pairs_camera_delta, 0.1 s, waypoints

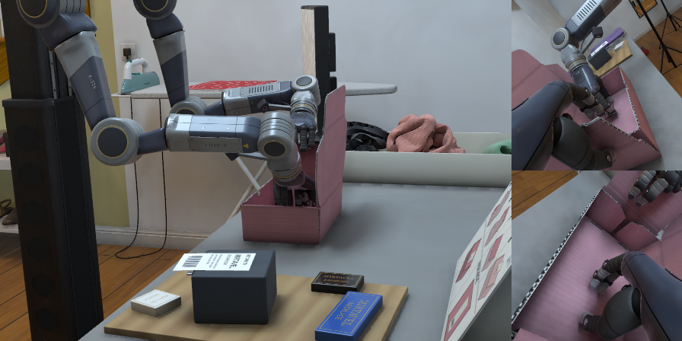R 71 111 1541, 5 98 22, 33 -22 92, 35, tips 16 21 124, 24 71 125, 6 71 125, -10 41 60, -22 40 54. L 82 -11 1682, -2 98 -20, 20 20 96, 52, tips 15 -12 124, 24 -78 125, 6 -78 125, -10 -41 62, -22 -40 59. Base. Camera 1225, -4 -97 -22

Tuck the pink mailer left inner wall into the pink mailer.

R: position x=-2 y=+11 z=+4 rotation rx=+0.9 ry=+0.1 rz=+0.0 grip=-1 thumb thumb_x=-1 thumb_y=+2 thumb_z=+0 index index_x=+0 index_y=+1 index_z=+0 middle middle_x=+0 middle_y=-1 middle_z=+0 ring ring_x=+0 ring_y=+0 ring_z=+2 little little_x=+0 little_y=+0 little_z=+1 | L: position x=-1 y=+8 z=+0 rotation rx=+0.3 ry=+0.2 rz=+1.1 grip=-17 thumb thumb_x=+0 thumb_y=-6 thumb_z=+0 index index_x=+0 index_y=+0 index_z=+0 middle middle_x=+0 middle_y=-1 middle_z=+1 ring ring_x=+0 ring_y=+0 ring_z=+4 little little_x=+0 little_y=+0 little_z=+1 | base forward=+0 left=+0 turn_left=-0.1
